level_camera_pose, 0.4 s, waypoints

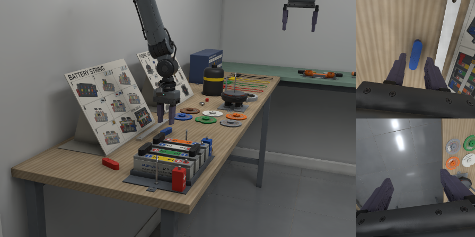R 456 93 1559, 0 100 0, -94 0 34, 94. L -32 459 1513, -1 100 0, -89 0 46, 38. Base. Camera 516, 1 29 96, 100 -3 0
R614523640500600500406500534094 L492615628499600500411500546038 B500500500

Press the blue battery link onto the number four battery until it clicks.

L492617629499600500411500545038
